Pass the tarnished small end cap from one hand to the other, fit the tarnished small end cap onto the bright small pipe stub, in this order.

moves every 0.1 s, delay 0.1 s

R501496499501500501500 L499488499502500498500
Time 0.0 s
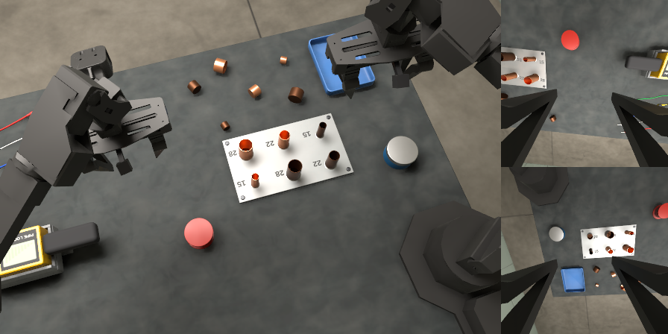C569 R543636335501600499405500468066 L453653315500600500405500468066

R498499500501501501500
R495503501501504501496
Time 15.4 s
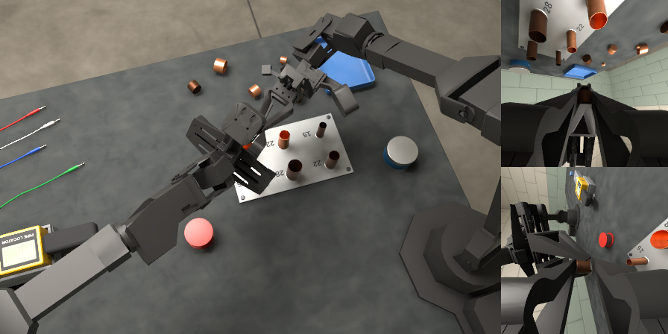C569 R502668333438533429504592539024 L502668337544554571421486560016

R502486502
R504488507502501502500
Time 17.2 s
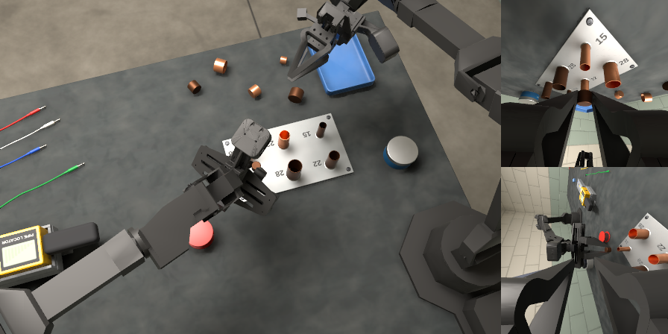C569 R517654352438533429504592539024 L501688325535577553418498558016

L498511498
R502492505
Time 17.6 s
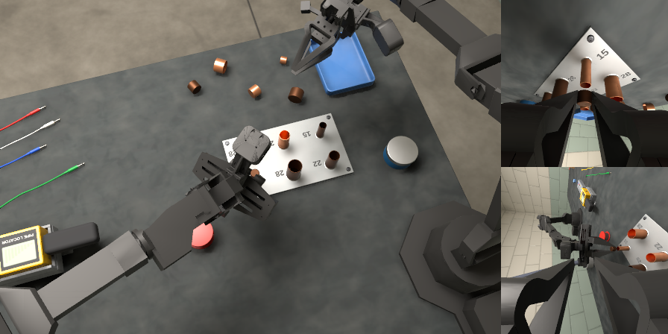C569 R518653353438533429504592539024 L501693324534579550418498558016

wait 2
L500495502
L500496503
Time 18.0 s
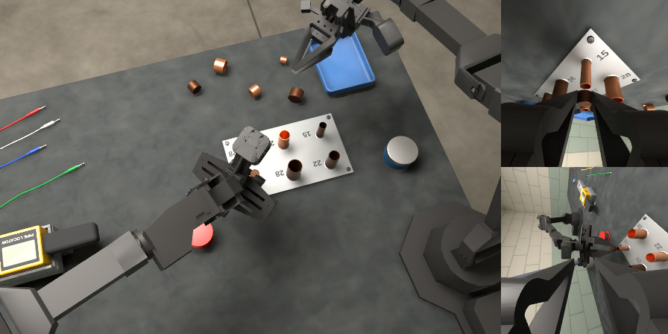C569 R518653353438533429504592539024 L501693324534579550418498558016

L500497503502499498500
L500498504
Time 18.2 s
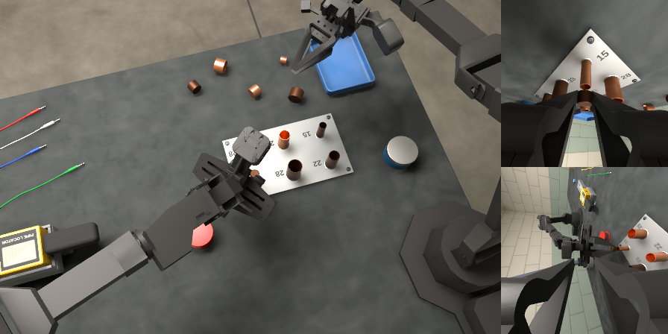C569 R518653353438533429504592539024 L501693324534579550418498558016

L500499504
L501498503502500498500
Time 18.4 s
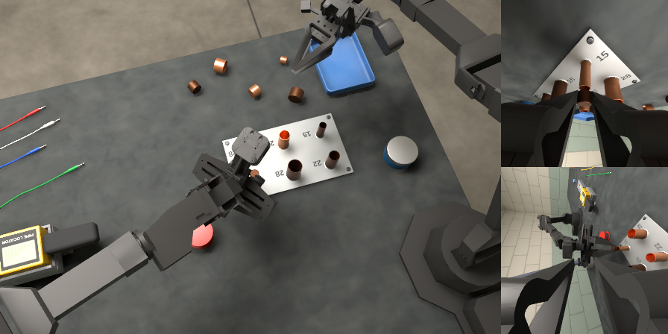C569 R518653353438533429504592539024 L501694325534579551418498557016

L500497503
hold
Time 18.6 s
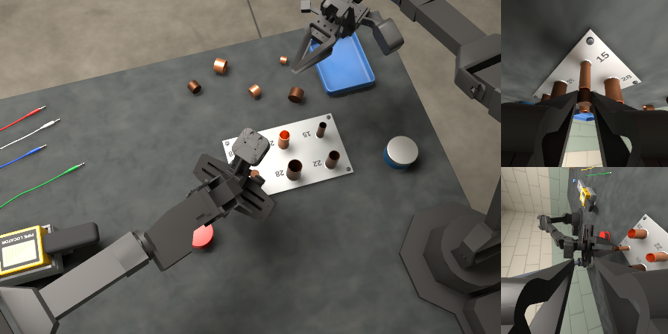C569 R518653353438533429504592539024 L501695325535579551418498558016

L500494503
hold
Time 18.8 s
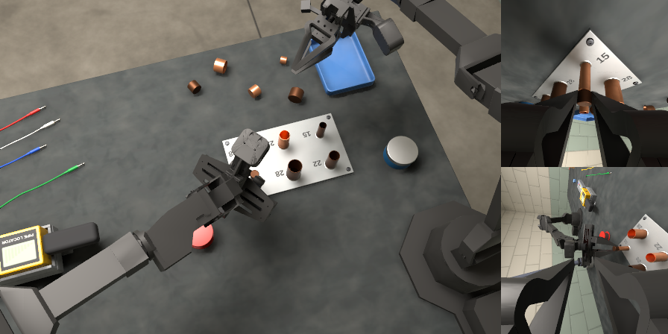C569 R518653353438533429504592539024 L501695325535579551418499558016

hold
L502493502
L503494502502501498500
L503495502
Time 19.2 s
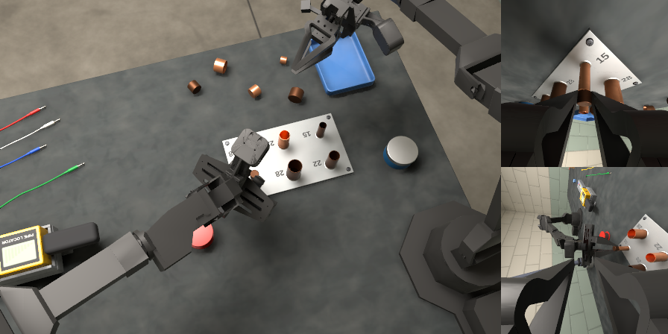C569 R518653353438533429504592539024 L501695325535579551418499558016

hold
L501496502501500499500
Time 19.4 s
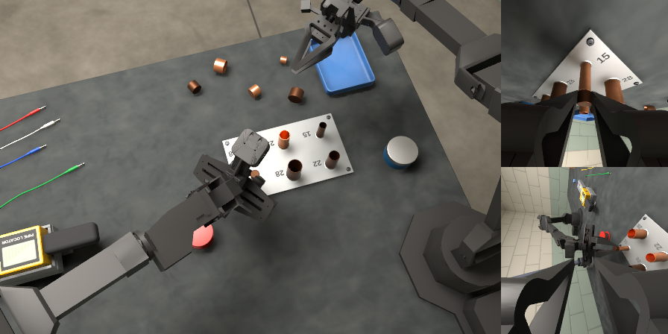C569 R518653353438533429504592539024 L501695325535578551418499558016

L501497501
L501497501
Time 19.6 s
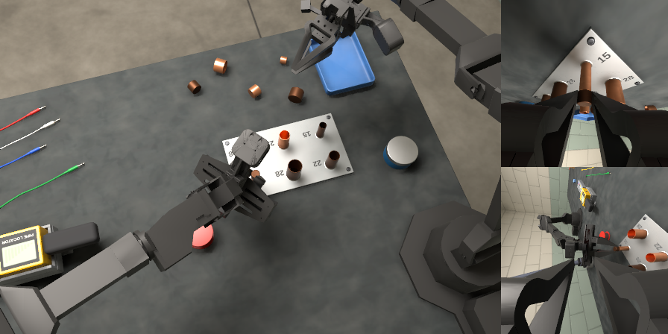C569 R518653353438533429504592539024 L501696325536578552419499558016

L501498501
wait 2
L500498500500500500500
L500499499499500500500
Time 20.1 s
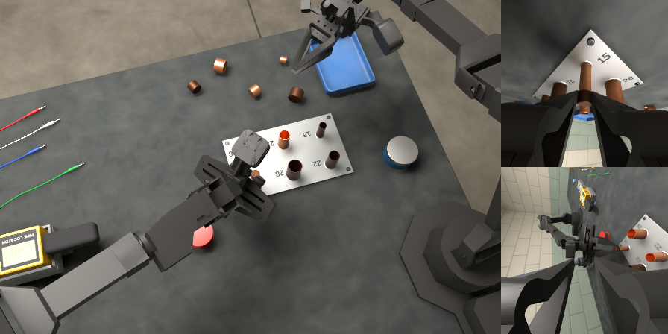C569 R518653353438533429504592539024 L501696325535578552418499558016

hold
hold
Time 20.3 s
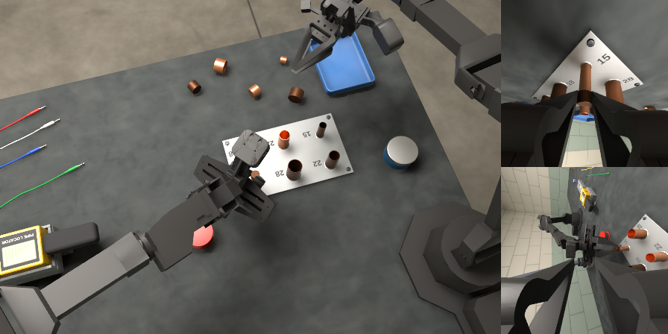C569 R518653353438533429504592539024 L501696325535578551418499558016

L501497499
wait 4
L501498500500501500500
L502499500501501499500
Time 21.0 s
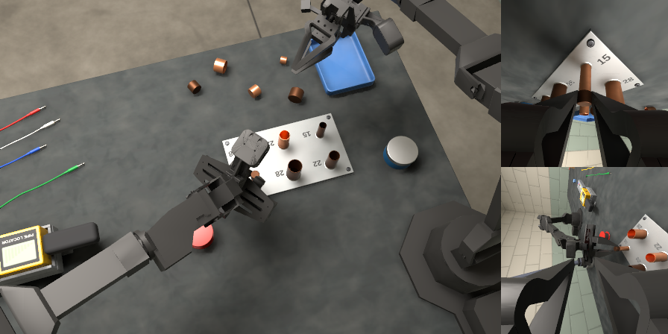C569 R518653354438533429504592539024 L501696325535578551418499558016

L501503500501501500500
L501506500500500500500
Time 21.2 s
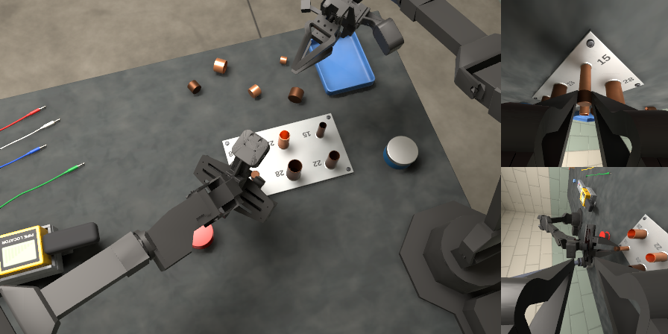C569 R518653354438533429504592539024 L501697325535578551419499558016

L500508500
L499509499499500501500
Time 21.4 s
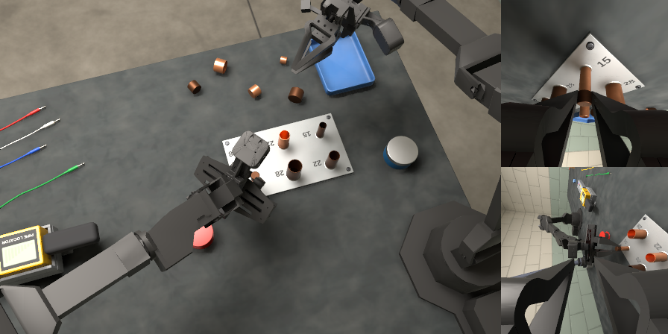C569 R518653354438533429504592539024 L501698325535578551419499558016

L499510499
L499510499
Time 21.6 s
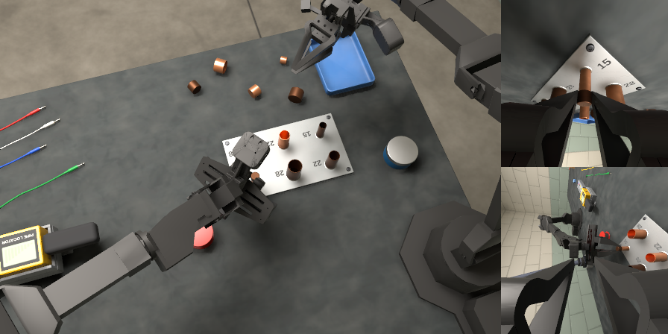C569 R518653354438533429504592539024 L501699325535579551419499558016

L499508499
hold
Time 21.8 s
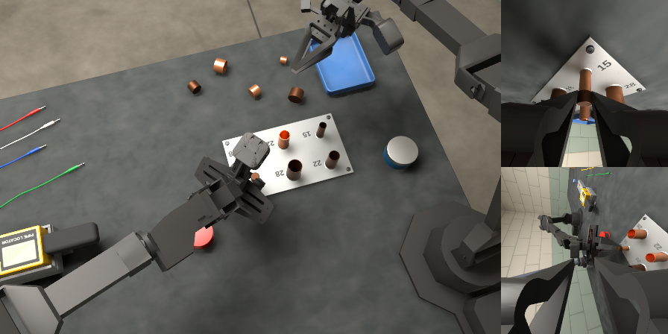C569 R518653354438533429504592539024 L501699325535579551419498558016

hold
L501491500501500499500
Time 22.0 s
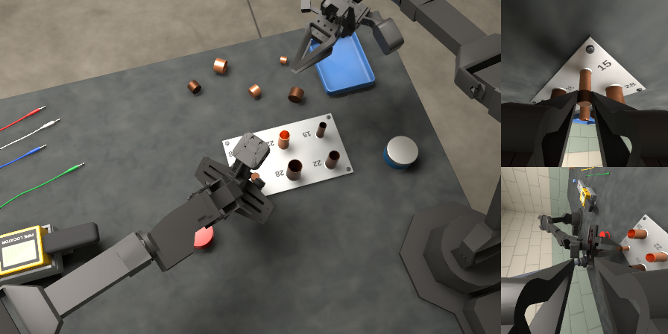C569 R518653354438533429504592539024 L501699325535578551419498558016

L502476502503500496500
L503467503504500495500
L504463503
L504466503
L503472503503500496500
L503473503
hold
hold
L503481502502500497500
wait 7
L503481502502500497512
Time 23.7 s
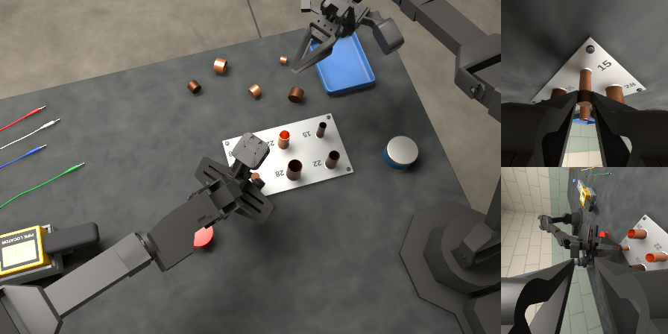C569 R518653354438533429504592539024 L501699325535578551419499558016

hold
hold
